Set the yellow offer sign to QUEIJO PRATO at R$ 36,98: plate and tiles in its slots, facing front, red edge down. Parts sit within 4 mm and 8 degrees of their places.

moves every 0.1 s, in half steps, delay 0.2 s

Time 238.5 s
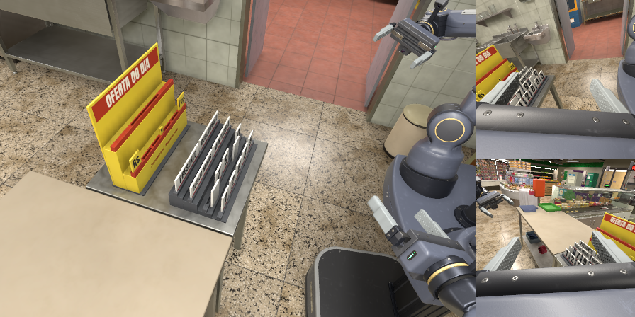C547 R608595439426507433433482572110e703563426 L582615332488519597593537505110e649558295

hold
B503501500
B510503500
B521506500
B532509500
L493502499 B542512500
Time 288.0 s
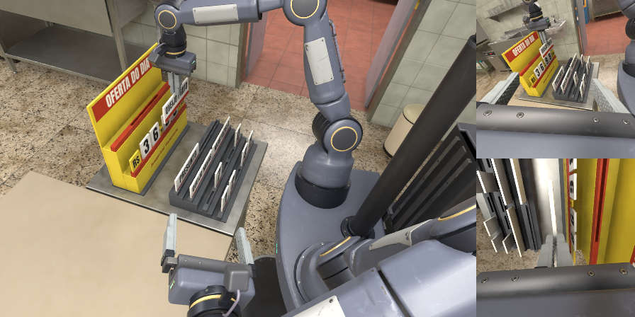C547 R459639441497600502405497530004e536568431 L496615318487519597593537505110e563558281

R432504506500500503500
R451508511
R470510510
R485508506
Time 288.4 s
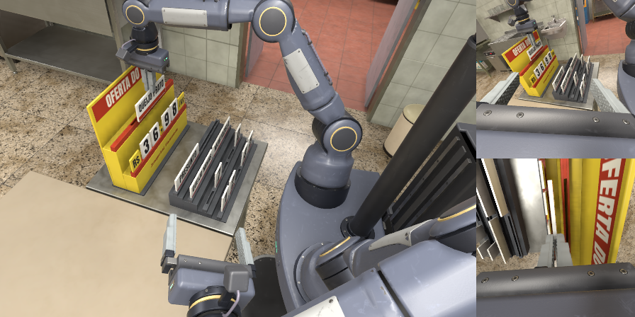C547 R443639440496600502405496530004e522578429 L496615318487519597593537505110e564558281

R495506504
hold
hold
R503498500
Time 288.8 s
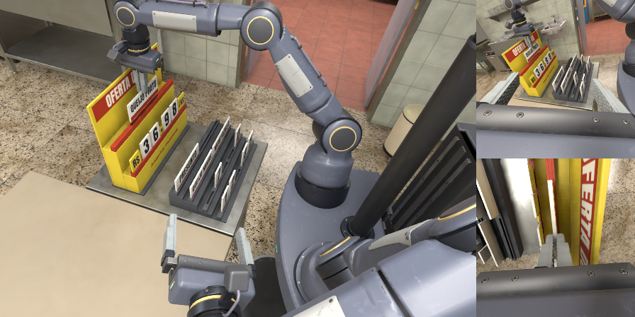C547 R440640441496600502405496530004e520580429 L496615318487519597593537505110e564558281

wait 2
R503500500
R504504501
R504508501
R503508502
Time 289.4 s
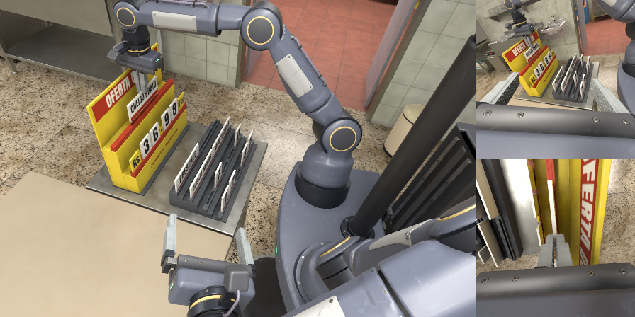C547 R440641441496600502405496530004e520580429 L496615318488519597593537505110e563558281

R502510501
R502512501
R503512500
R503510500
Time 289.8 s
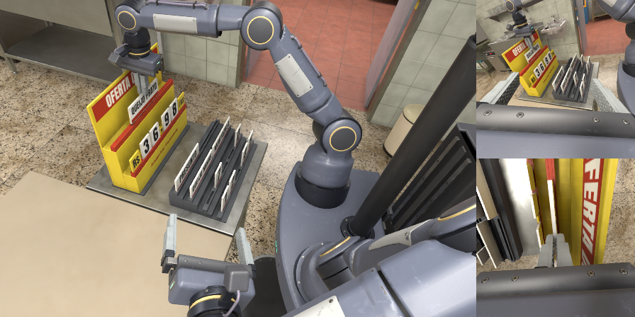C547 R440643441496600502405496530004e520580430 L496615318488519597593537505110e563558281

R503510500
R503510500
R503510500e498504509
R503510500
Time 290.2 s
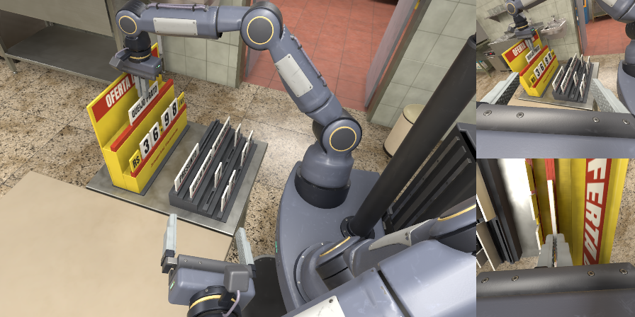C547 R440646441496600502405495530004e520580430 L496615318488519597593537505110e563558281

hold
hold
hold
hold
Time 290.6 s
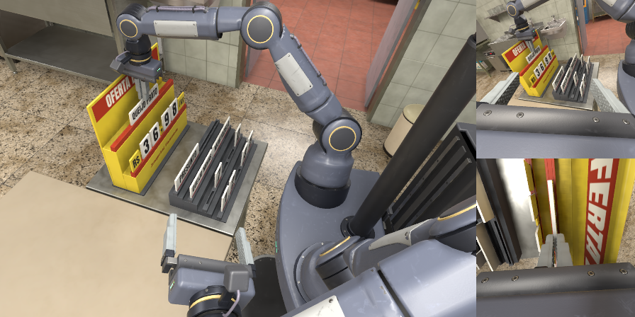C547 R440647441495600502405495530004e520580431 L496615318488519597593537505110e563558281

hold
R504498501
hold
hold
R504498501500500500516
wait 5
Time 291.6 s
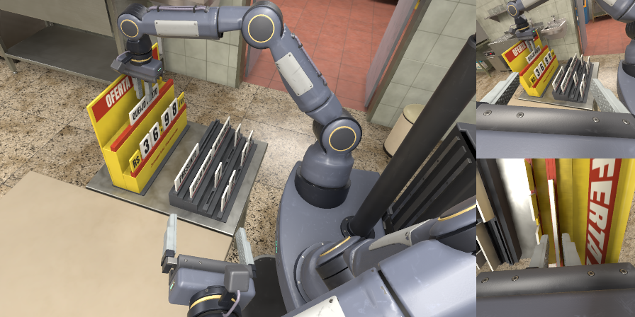C547 R440647441496600502405495530020e520580431 L496615318488519597593537505110e563558281

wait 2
R503494500
R503486500
R507476498502500501500
R514468495502500504520
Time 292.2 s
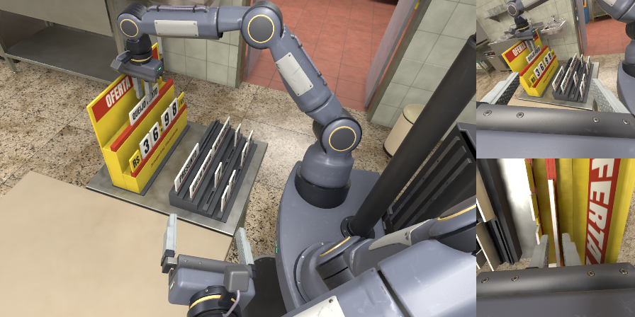C547 R440646441496600502405495530020e521580431 L496615318488519597593537505110e563558281

R530462490504500508500
R545460487505500514500
R563462480505500519500
R576466477506500522500
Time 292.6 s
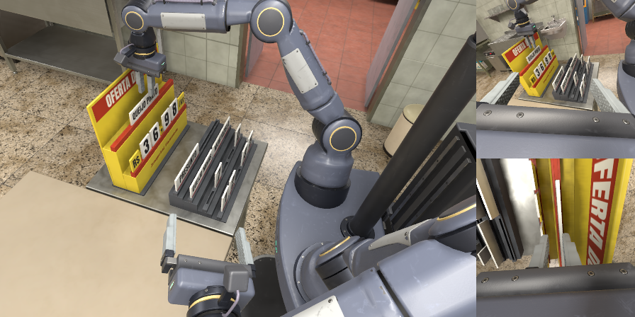C547 R445639440490599504405489530031e529572430 L496615318488519597593537505110e563558281

R585468475507500523500
R582472475507500523500
R573478478507500520500
R562482482507500518500
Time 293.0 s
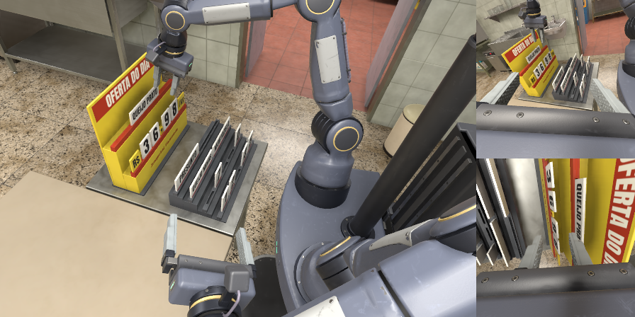C547 R461633435473596509409472529040e554560431 L496615318488519597593537505110e563558281

R543486487504500511500
R526490492502500507500
R512496497500500503500
hold
